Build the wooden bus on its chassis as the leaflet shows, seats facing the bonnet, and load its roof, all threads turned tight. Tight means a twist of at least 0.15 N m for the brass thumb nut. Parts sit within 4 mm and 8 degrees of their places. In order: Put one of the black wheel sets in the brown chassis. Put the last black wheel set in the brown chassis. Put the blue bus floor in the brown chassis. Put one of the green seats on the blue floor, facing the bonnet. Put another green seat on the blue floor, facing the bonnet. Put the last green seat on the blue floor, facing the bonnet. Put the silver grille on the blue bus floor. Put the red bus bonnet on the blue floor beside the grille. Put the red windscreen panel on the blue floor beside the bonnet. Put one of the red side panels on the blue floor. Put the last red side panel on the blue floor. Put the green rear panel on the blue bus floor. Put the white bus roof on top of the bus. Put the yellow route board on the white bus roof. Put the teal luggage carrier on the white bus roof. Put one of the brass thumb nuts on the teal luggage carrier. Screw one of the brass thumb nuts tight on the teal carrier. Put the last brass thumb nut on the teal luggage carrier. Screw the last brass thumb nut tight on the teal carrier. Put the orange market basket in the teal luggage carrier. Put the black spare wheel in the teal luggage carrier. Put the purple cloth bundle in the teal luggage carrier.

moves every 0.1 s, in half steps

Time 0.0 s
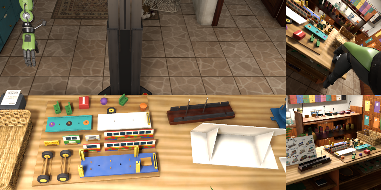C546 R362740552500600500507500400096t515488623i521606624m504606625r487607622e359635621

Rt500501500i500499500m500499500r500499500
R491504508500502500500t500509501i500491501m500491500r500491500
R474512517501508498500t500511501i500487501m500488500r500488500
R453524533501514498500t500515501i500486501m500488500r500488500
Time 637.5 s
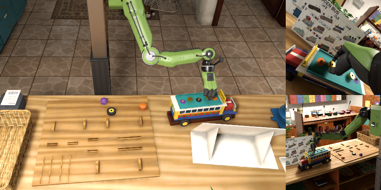C546 R600751499500600499511499401012t515529625i515566625m506544569r490542562e523712529

Rt497498500i503503500
Rt491500500i509500500m500500501
Rt486504500i513496500
Rt487507500i513493500
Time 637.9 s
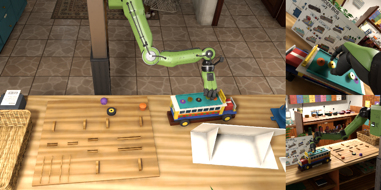C546 R600751500500600499511499401012t504529625i526567625m506544569r490542562e523712529

Rt494508500i506492500
Rt503511500i499490499
Rt509513499i494488497
Rt511509499i494490497
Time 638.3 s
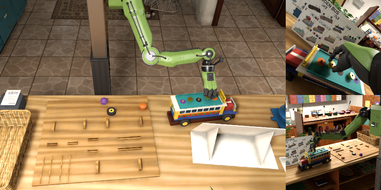C546 R600751500500600499511499401001t502536625i529560625m506544569r490542562e523712529

Rt511508499
Ri495491497
Rt511509498i494491496
Rt512509497i494491496
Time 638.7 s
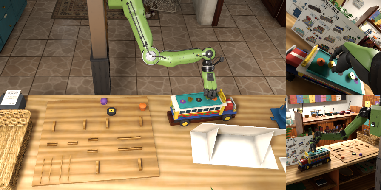C546 R600751500500600499511499401004t505534625i525562625m506544569r490542562e523712529

Rt512510497i493491496
Rt512511496i494490496
Rt512513496i495489496
Ri497488496
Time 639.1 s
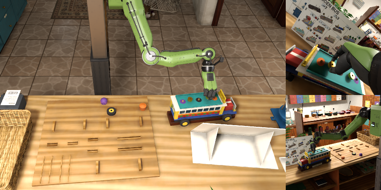C546 R600751499500600499511499401010t512530625i517565625m506544569r490542562e523712529

Rt505501500i497500500
Rt503499500i499502500
Rt502497500i500504500
Rt500498499i502503499
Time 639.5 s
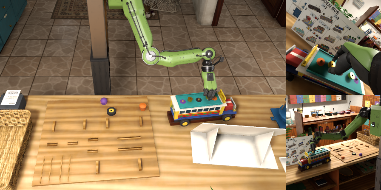C546 R600751500500600499511499401014t516527625i515568625m506544570r490542562e523712529

Rt494499499i507501499
Rt487503500i512497500
Rt485506500i513494500
Rt490508500i508493500
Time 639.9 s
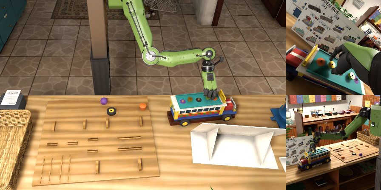C546 R600751500500600499511499401009t502530625i529565625m506544570r490542562e523712529

Rt499510499i501492499
Rt507512499i495489498
Rt511513498i494488497
Rt512508499i495491497
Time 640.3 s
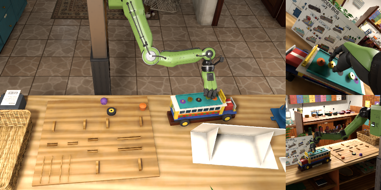C546 R600751500500600499511499401001t502536625i528560625m506544570r490542562e523712529

Ri495491497
Rt512508498i495491496
Rt512509498i494490496
Rt512510497i494490496
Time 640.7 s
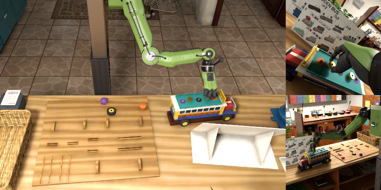C546 R600751499500600499511499401005t506533625i525562625m506544570r490542562e523712529

Rt512511496i494490496
Ri495489496
Rt510513496i496488496
Ri497488496
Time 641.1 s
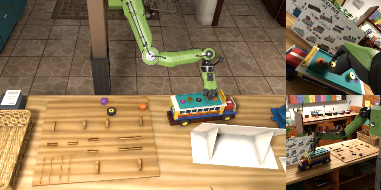C546 R600751499500600499511499401009t514530625i517564625m506544570r490542562e523712529

Rt502499500i497502500
Rt501496499i499505500
hold
Rt496498500i505503500
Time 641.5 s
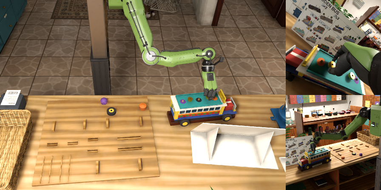C546 R600751500500600499511499401014t516528624i515568625m506544570r490542562e523712529

Rt489501500i510499500
Rt485505500i513495500
Rt487507500i511493500
Rt496509500i505492499
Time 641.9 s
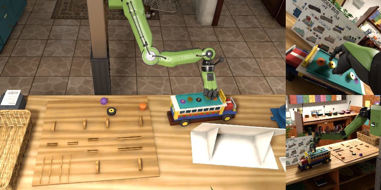C546 R600751500500600499511499401009t501530625i529565625m506544570r490542562e523712529

Rt505511499i498490498
Rt510514498i493487497
Rt511508499i494491498
Rt511507499
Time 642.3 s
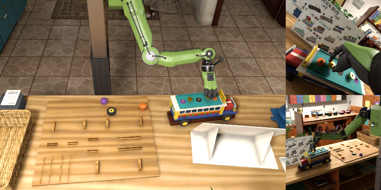C546 R600751500500600499511499401000t503537625i527560625m506544570r490542562e523712529

Ri495492497
Rt511509498
Rt511510497i494491496
Rt511511497i494491496
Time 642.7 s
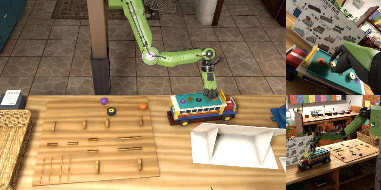C546 R600751499500600499511499401006t507533625i523563625m506544570r490542562e523712529

Rt511511496i494490496
Rt511513496i496489496
Ri497488496
Rt503500500i497501500
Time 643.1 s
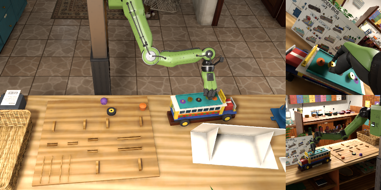C546 R600751499500600499511499401009t515530625i515564625m506544570r490542562e523712529

Rt502498499i499504500
Rt501496499i500505500
Rt498497499i503503499
Rt492500500i508501500
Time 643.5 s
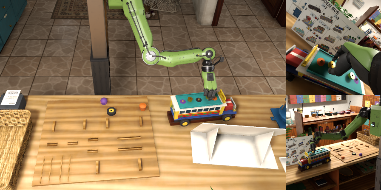C546 R600751500500600499511499401015t515527624i517569625m506544570r490542562e523712529

Rt486504500i512497500
Rt486507500i513494500
Rt492508500i507492500
Rt501510500i500490499
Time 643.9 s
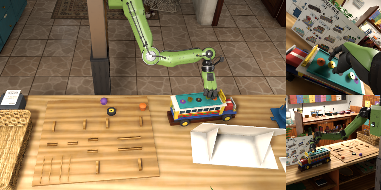C546 R600751500500600499511499401005t500533625i530562625m506544570r490542562e523712529

Rt508512499i494488497
Rt510512498i494488496
Rt511508499i495491497
Rt511508499
